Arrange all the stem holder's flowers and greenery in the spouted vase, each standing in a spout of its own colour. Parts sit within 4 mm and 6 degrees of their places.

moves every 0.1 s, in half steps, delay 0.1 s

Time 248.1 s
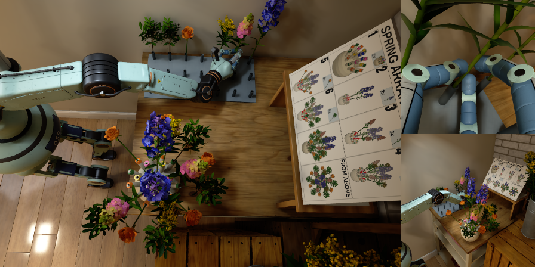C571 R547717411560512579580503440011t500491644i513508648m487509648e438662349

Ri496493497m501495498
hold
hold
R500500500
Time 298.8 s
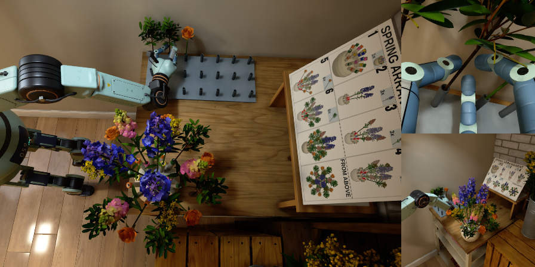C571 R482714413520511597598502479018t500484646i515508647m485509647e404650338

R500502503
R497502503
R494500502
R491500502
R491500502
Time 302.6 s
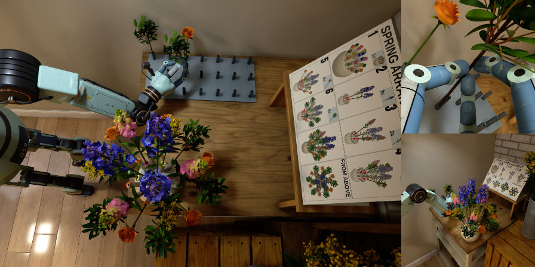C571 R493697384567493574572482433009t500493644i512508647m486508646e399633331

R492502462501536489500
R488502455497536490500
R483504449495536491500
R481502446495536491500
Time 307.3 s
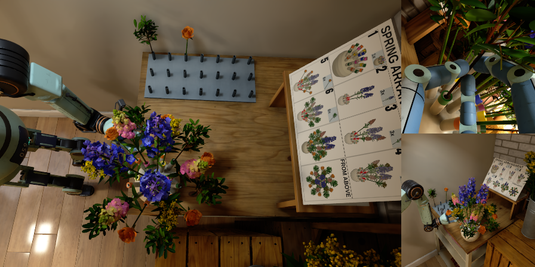C571 R465694311587470460450453427009t500492644i512508647m486508646e396628332

R500508494
R500508494
R502510493
R502510493
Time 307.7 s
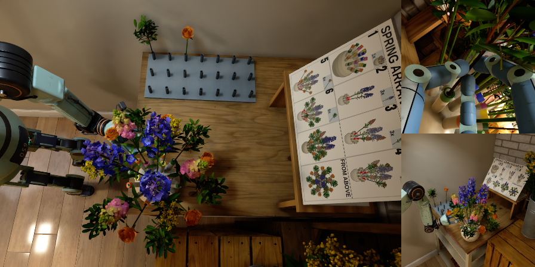C571 R465696310587470460450453427009t500492644i512508647m486508646e397630331

R503508495
R500500500
hold
hold
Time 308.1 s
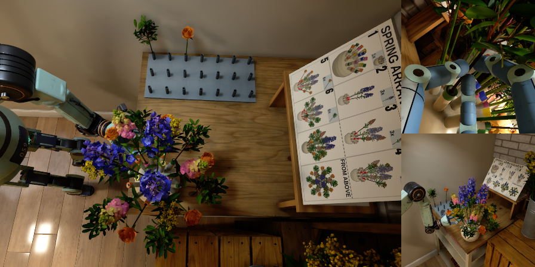C571 R465697309587470460450453427009t500492644i512508647m486508646e397630331

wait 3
Rt500506497i497494498m500500501
R502498499t500502499i499498499m500500501
Rt500499500i501500500m499500500
Rt500498500i502501500m498500499
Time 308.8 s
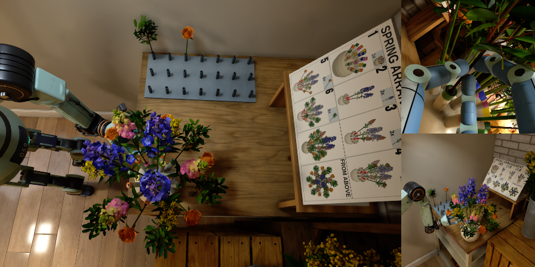C571 R465697309587470460450453427011t500492644i512508647m486509647e397630331

hold
hold
hold
hold
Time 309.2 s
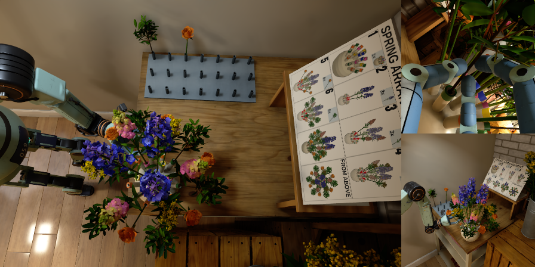C571 R465697309587470460450453427014t500490644i514509647m485509646e397630331

R498500501
hold
hold
hold
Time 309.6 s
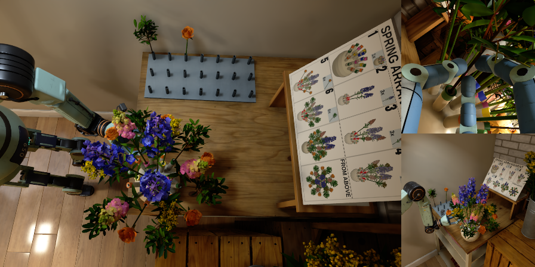C571 R465697309587470460450453427014t500490644i514509647m484509646e397630331

R490504503
R479508510
R474512516501498502500m501499500
R475516521501496502500m503499500
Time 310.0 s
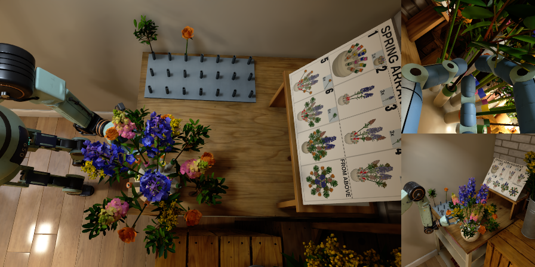C571 R462698311587470460450453427014t500490644i514509647m484509646e397630332

R482524531504488505500t500496501m502499500
R492534543506482508500t500495502i500499500
R504534554509476511500t500495502m500500501
R516528562512470511500t500497501
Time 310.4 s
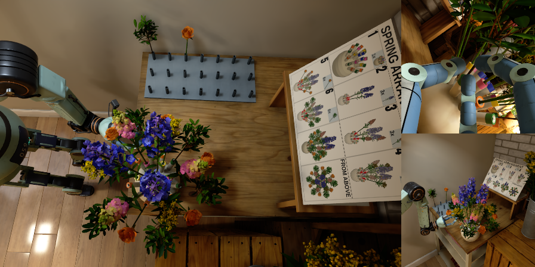C571 R459704319592475468460454421015t500486646i514509647m486508646e398632335

R523518567513468512500
R527512569512468514500t500499500
R528506573510468512500
R529502575510468512500
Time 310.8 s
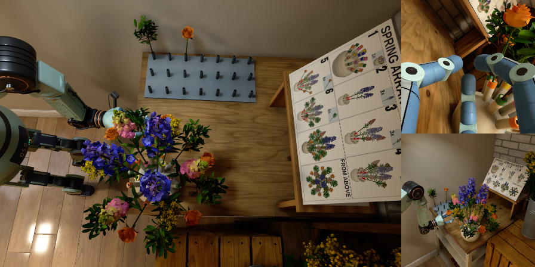C571 R464708334598486489484459410017t500484646i514508647m486508647e396630337

R530498576512466514500
R529496578512466514500
R527496576512466514500
R529498578512466514500
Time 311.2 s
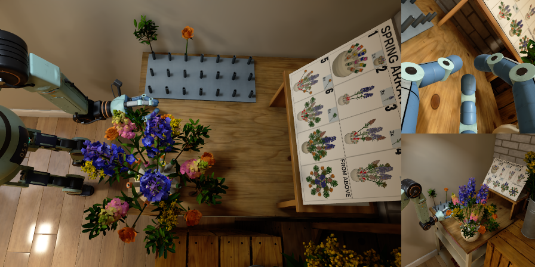C571 R470708352599495512509467406017t500484646i514508647m486508647e393625338

R532498578512468514500
R530500579512468514500
R530500579512468514500
R532502578512466514500
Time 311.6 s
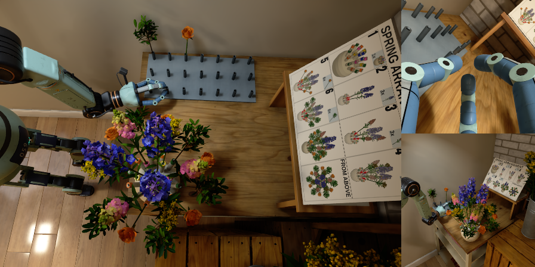C571 R477708370594502534534477409017t500484646i514508647m486508647e392624339

R533504577512466514500
R533504577510468515500
R532508575510468515500
R529512572510468515500
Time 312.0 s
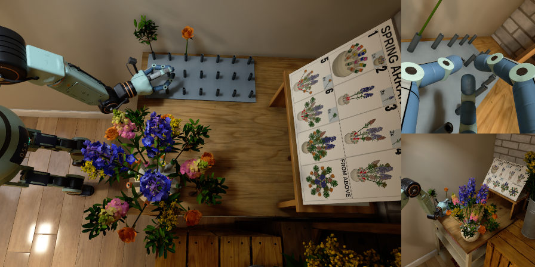C571 R483709388583508556556489418017t500484646i514508647m486508647e394628340

R530516566509470514500
R525516558509474511500
R520512543506482508500
R516508526504492505500
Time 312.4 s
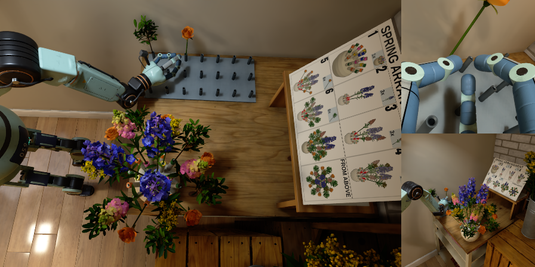C571 R488713402569510572572500431017t500484646i514508647m486508647e398635342

R507504512501496502500
hold
hold
R505498503
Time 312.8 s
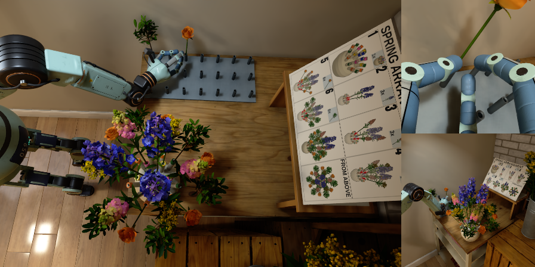C571 R490714405567510574574502433017t500484646i514508647m486508647e399637342

R511498509
R517500517501500502500
R524500522
R526502525
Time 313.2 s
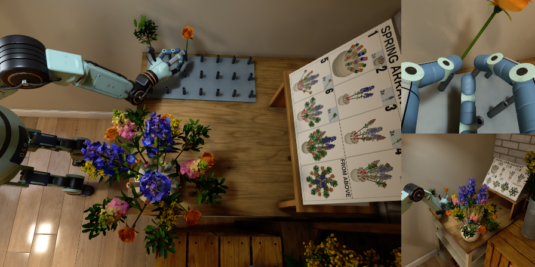C571 R492713407566510574574502433017t500484646i514508647m486508647e399639344

R526502525
R518500519
R510502512
R505500506
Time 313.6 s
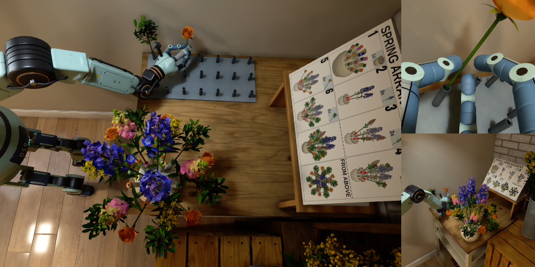C571 R497714412566510574574503433017t500484646i514508647m486508647e400643346

hold
R500500500
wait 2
R498500501
R495500504
R495500504
